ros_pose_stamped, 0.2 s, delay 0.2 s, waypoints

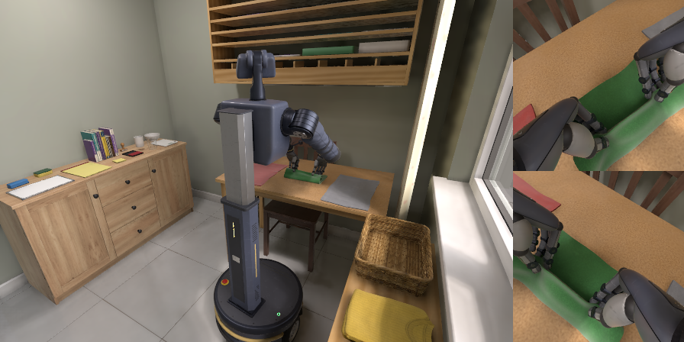R 587 -57 85, -53 15 -83, 83 26 -49, 1, tips 16 35 126, 22 52 126, 3 49 127, -12 47 122, -28 49 109. L 573 77 85, -49 -26 -83, -87 8 49, 3, tips 16 -33 126, 21 -50 126, 4 -51 126, -13 -48 122, -28 -49 110. Base. Camera -924 -710 788, 74 55 -39, 59 -81 -3
right_pose: {position: {x: 0.5868, y: -0.0567, z: 0.0848}, orientation: {x: -0.598, y: -0.747, z: 0.113, w: 0.267}}
right_gripper: {position: 0.0010}
right_thumb: {thumb_x: 0.0158, thumb_y: 0.0348, thumb_z: 0.1259}
right_index: {index_x: 0.0217, index_y: 0.0523, index_z: 0.1263}
right_middle: {middle_x: 0.0034, middle_y: 0.0493, middle_z: 0.1269}
right_ring: {ring_x: -0.0123, ring_y: 0.0472, ring_z: 0.1220}
right_little: {little_x: -0.0279, little_y: 0.0489, little_z: 0.1093}
left_pose: {position: {x: 0.5731, y: 0.0766, z: 0.0853}, orientation: {x: 0.673, y: -0.681, z: -0.081, w: 0.278}}
left_gripper: {position: 0.0028}
left_thumb: {thumb_x: 0.0157, thumb_y: -0.0326, thumb_z: 0.1259}
left_index: {index_x: 0.0215, index_y: -0.0502, index_z: 0.1255}
left_middle: {middle_x: 0.0037, middle_y: -0.0506, middle_z: 0.1261}
left_ring: {ring_x: -0.0126, ring_y: -0.0477, ring_z: 0.1216}
left_little: {little_x: -0.0280, little_y: -0.0487, little_z: 0.1095}
base: {forward: 0.0000, left: 0.0000, turn_left: 0.000}

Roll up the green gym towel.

right_pose: {position: {x: 0.5940, y: -0.0564, z: 0.0828}, orientation: {x: -0.600, y: -0.769, z: 0.060, w: 0.214}}
right_gripper: {position: 0.0374}
right_thumb: {thumb_x: 0.0149, thumb_y: 0.0178, thumb_z: 0.1244}
right_index: {index_x: 0.0209, index_y: 0.0725, index_z: 0.1259}
right_middle: {middle_x: 0.0040, middle_y: 0.0719, middle_z: 0.1256}
right_ring: {ring_x: -0.0133, ring_y: 0.0755, ring_z: 0.1228}
right_little: {little_x: -0.0281, little_y: 0.0758, little_z: 0.1094}
left_pose: {position: {x: 0.5803, y: 0.0769, z: 0.0833}, orientation: {x: 0.680, y: -0.699, z: -0.037, w: 0.218}}
left_gripper: {position: 0.0377}
left_thumb: {thumb_x: 0.0148, thumb_y: -0.0187, thumb_z: 0.1243}
left_index: {index_x: 0.0206, index_y: -0.0746, index_z: 0.1259}
left_middle: {middle_x: 0.0042, middle_y: -0.0726, middle_z: 0.1256}
left_ring: {ring_x: -0.0131, ring_y: -0.0728, ring_z: 0.1222}
left_little: {little_x: -0.0284, little_y: -0.0744, little_z: 0.1098}
base: {forward: -0.0004, left: 0.0000, turn_left: 0.000}
